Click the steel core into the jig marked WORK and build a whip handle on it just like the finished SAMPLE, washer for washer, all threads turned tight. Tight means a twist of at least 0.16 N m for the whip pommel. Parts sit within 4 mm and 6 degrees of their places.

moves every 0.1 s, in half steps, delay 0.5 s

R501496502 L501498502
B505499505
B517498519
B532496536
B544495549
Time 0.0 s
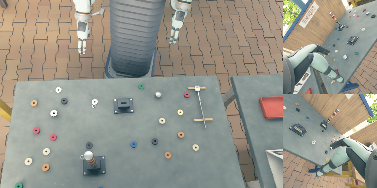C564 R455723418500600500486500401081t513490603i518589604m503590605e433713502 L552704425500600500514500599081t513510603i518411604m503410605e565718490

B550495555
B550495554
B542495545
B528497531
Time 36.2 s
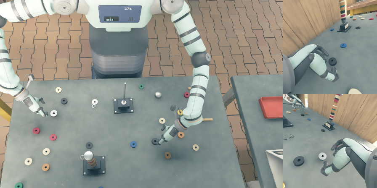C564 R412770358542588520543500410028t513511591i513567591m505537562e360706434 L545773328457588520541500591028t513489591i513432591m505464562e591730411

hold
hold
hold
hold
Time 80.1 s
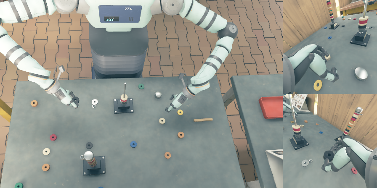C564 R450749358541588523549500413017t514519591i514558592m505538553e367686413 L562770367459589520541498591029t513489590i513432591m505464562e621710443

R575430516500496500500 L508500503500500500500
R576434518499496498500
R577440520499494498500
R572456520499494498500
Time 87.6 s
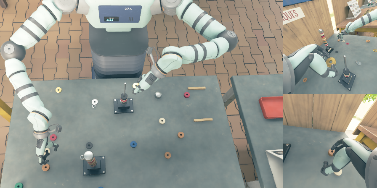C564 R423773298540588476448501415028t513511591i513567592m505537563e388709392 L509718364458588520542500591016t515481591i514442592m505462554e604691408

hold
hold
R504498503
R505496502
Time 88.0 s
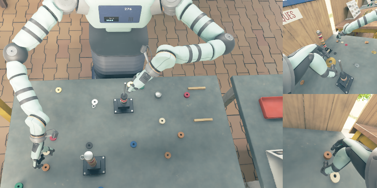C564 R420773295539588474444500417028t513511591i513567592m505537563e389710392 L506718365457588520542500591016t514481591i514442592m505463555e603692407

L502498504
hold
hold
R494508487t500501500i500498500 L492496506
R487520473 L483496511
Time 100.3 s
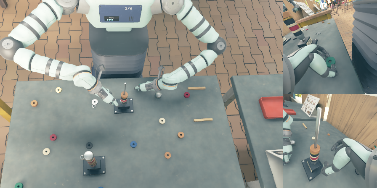C564 R485749360540588525554499416029t512511591i513568592m505536558e383696393 L524784399480588542590500543015t515481591i515443591m505463556e611723428

R393526504500522500500 L487406460501474502500t500498499i500504499
R394524510501522502500 L488406457500474500500m500500501
R394524517501520502500 L489406456500472500500t500497498i501505498
R396524520500520500500 L488404457501472502500t500496498m500499498
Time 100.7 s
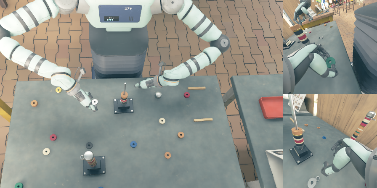C564 R462754358543588519541500409029t512511591i513568591m505536562e370693408 L523771396478589541588500547016t515481591i515443591m505463553e613714426

R397524527500520500500 L488406457500472500500
R400524532500520500500 L488408459498472501500
R410522534501518502500 L488414462498474501500i500505499
R420520533501516502500 L489424465500478500500
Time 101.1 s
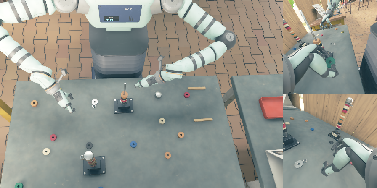C564 R438760358546588512526500403029t512511591i513568591m505536562e363687422 L520750386470588536577500564016t515481591i514443591m505463555e614702422

R427518532500516500500e495494536 L483438466500478500500t499498499i500503500
R427518529498516501500 L471456468498480501500t499499499i500502500m500501501
R430518530499516503500 L463470471498480501500m500501502
R439514526501514502500e498500528 L464482478498484501500m500501503
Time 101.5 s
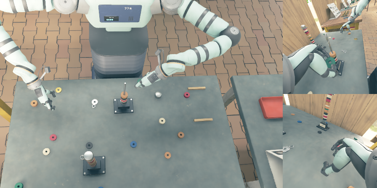C564 R415766364547588505511500401029t512511591i513568591m505536562e360680432 L517730376463588529561500579016t515481591i515443591m505462553e612691418

R453510521500510500500e496504520 L471494486500488500500
R469506518e498502510 L483498493
L496498500498498501500
R502496504 Lm500500501
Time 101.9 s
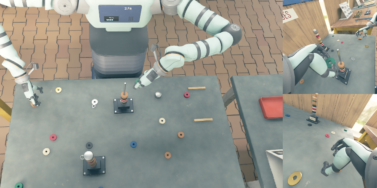C564 R398771370547588499499500400029t512511591i513568591m505536562e359677438 L512719368459588523548500588016t515481591i514442592m505462554e607685411

hold
hold
hold
hold
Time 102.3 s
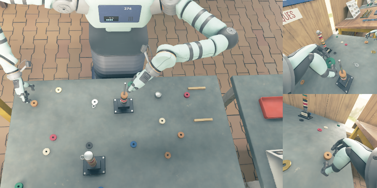C564 R389773373547588496493500400029t512511591i513568591m505536562e359677441 L506717365458589520542500591016t514481591i514442592m505463556e603684407

R504498504 L504498503
hold
R504496503
hold
hold
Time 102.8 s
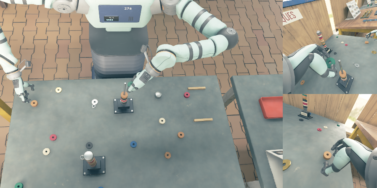C564 R389773373547588497493500400029t512511591i513568591m505536562e359677441 L506718365458588519542500591016t514481591i514442592m505463557e603685408

R505508487t501502499i500499500 L492498506505500497500
R505520470t501505499i501496499m500500499 L481498512513500496500
R505526469t500502499i500499500m500501500 L476498514517500494500
R504526476t500504500i500496500m500500499 L477498512514500493500
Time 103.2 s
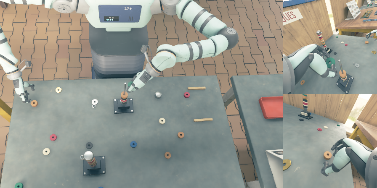C564 R390773373547588497493500400029t512511591i513568591m505536562e359677441 L507718365458588519542500591016t514481591i514442592m505463557e603685408

R505522487t500499500i500500501m500500501 L483500511511500495500
R504518496 L489502510509500496500
R503510501 L495502507505500497500
R502500504i500501500 L498504505
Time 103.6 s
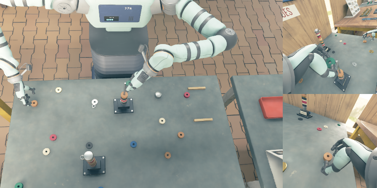C564 R390777368547588497493500400024t513514590i513565591m505537562e358684439 L503718367460588527541491591016t514481591i514442592m505463557e600683404

L500506504
L502506504
L501508502
L501508502
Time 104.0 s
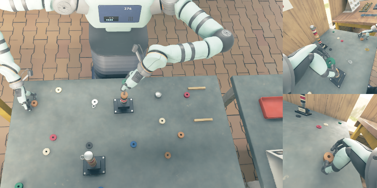C564 R391782366547588497493500400025t513514590i513565592m505537563e358690437 L500719369463587533541484590016t514481591i514442592m505463557e596681401

hold
L504500503
hold
hold
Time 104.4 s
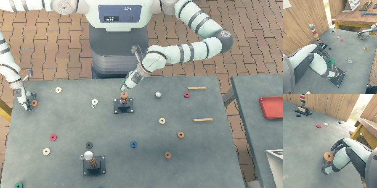C564 R391782366547588497493500400025t513513590i513566592m505537563e358690437 L500721369463587533541484590016t514481591i514442592m505463557e596683401

R502502504 L501514502
R502506504t500502500i500497500 L501536502
R502504504t500504500i500495500 L502554504
L502566504
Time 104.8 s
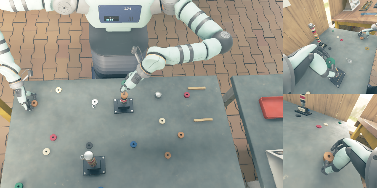C564 R391782366547588497493500400025t513513590i513566592m505537563e358690438 L500722369463587533541484590016t514481591i514442592m505463557e596683401

Rt501503500i501495500 L501568502
Ri501495500 L501562502
Rt501502500 L502548504500500500500
Rt500500499i500497499 L502532504t500499499
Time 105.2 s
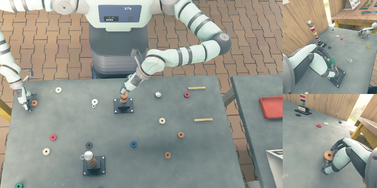C564 R391784366547588497493500400023t513515590i513564592m505537563e358691438 L500729369463587533541483590016t514481591i514442592m505463557e596688401

Rt500508498i501491496m500500498 L503522501t500500499i500501500
Rt501515495i503485492m500500497 L503514501t500501500i500499500
Rt501516495 L502506504t500502500i500498500
Rt502517495i503484493m500500497 L505500502t500502500i500498500
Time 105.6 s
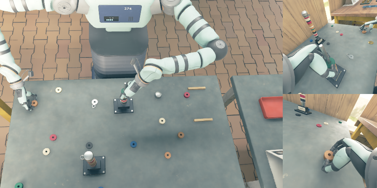C564 R391784366547588497493500400018t514517590i514559592m505537563e358691438 L500743369463587533541483590016t514481591i514442592m505463557e596697401

Rt501515495i502485494m500500497 L521492494t500503500i500497500
Rt501513495i501486494 L543486483t499505500i499494500m500500501
Rt501512496i501487495m500500497 L567490473t498506500i499492499m500500503
R504494503t501510496i501489495 L581500466498500501500m500500504
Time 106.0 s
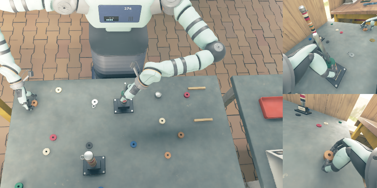C564 R391784366547588497493500400016t514518590i515558591m505537560e358691438 L500747369463587533541483590017t514482591i514441592m505463557e596699401

R504476503t501509497i502490496m500500497 L590516464495500503500t499502500
R505456502t500507497i501491496 L591530468495500503500i500499500m500500502
R519440502500498500500m500500498 L593536467495500503500
R534434501500494500500t500506498i501492497m500501498 L590534469494500501500m500500501
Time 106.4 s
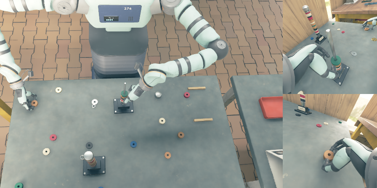C564 R391783366547588497493500400016t514519591i514558592m505537557e358691438 L511746364463587533541484590027t513488591i513434592m505463559e601697405

R547444501500492500500t500505498 L576528473494500501500
R554458500500490500500i501493497 L563524478495500503500
R555466499500488500500e505482484 L555522481496500502500
R553466498499490498500e511482481 L549518482496498500500
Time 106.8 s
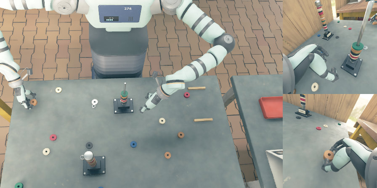C564 R393774366547588497494500400016t514519591i514558592m505537554e358684438 L531753356461587529541488590029t512489591i513432591m505463561e609700415

R551468499501490497500e511482477 L547518483496498500500
R551468499500490500500e509482478 L547516483496500502500
R553470498500490500500 L547520486496500502500
R564462497500488500500 L559522480496500500500
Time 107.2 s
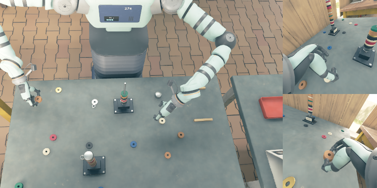C564 R403766365546589500500500400017t514519591i514558592m505538553e360677436 L543758351460588527542491590029t513489591i513432591m505463562e612704420

R581452496502484499500 L578530472494500501500
R592446492502482499500 L587534468495500503500
R595444493500482500500 L583534470495500503500
R593444494499482498500 L569528477
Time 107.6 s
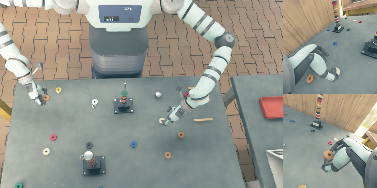C564 R413759364547588503507500400017t514519591i514558592m505538553e361673433 L553762347459588524541494591029t513489591i513432591m505463562e613707422

R590444493499482498500 L550518484496498500500
R590444493500482500500 L527508491
R593442494500484500500
R592442492499484498500e540480437 L501498502499500498500
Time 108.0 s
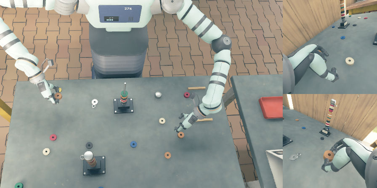C564 R432749363546588510520500402017t514519591i514558592m505538553e364672427 L571770341457588521542498591029t512489591i513432591m505463562e611715422

R590444493499482498500e548476436
R590444493499482498500e554476438
R591444495499484498500e558472442
R592446497499484498500e562476445
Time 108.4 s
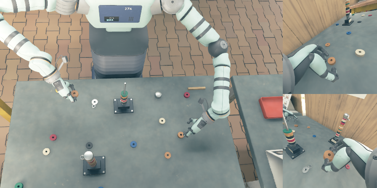C564 R452737361544588516532501405017t514519591i514558592m505538553e369669415 L578773338457588519541500591029t512489591i513432591m505463562e609717421

R590448498500482500500
R584458507499484498500
R574476519499486498500
R556488523499488498500
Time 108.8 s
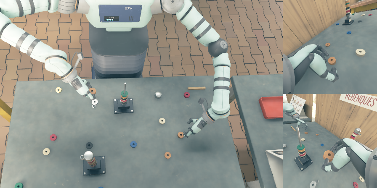C564 R473725360542588521544501410017t514519591i514558592m505538553e380663402 L578773338457588519541500591029t512489591i513432591m505463562e609717421

R538496523499492498500t499506498
R521500516i501492497
hold
hold
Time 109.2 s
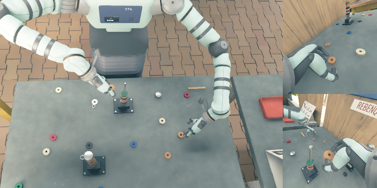C564 R493717362539588527556501417017t514519591i514558592m505538553e393659393 L578773338457588519541500591029t512489591i513432591m505463562e609717421

hold
hold
R496496502 L498496501
R495496503 L497494499
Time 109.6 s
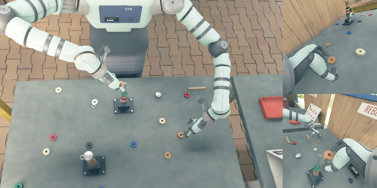C564 R497717364538588528558500419017t514519591i514558592m505538553e397659390 L578773338457588519541500591029t512489591i513432591m505463562e609717421

hold
R496498502
hold
hold
R506498508
